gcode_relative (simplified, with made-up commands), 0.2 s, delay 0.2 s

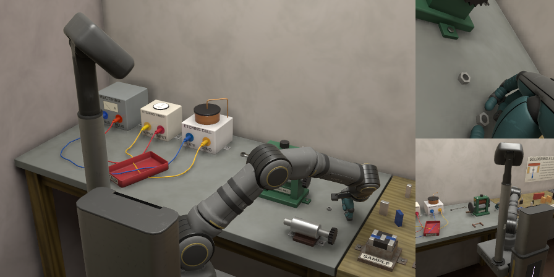R 530 -240 -4, 0 0 -100, 86 50 0, 13, tips 14 21 90, 14 57 90, 5 36 60. Base. Camera -874 -621 961, 76 46 -45, 51 -86 -1

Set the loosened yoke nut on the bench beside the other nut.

G91 G1 X-0.3 Y9.1 Z32.6 A0.0 B0.1 C-3.1 S3.3
M100 (thumb) 0.0 4.7 -1.1
M100 (index) 0.8 -5.4 -1.3
M100 (middle) 0.0 -0.2 -2.3
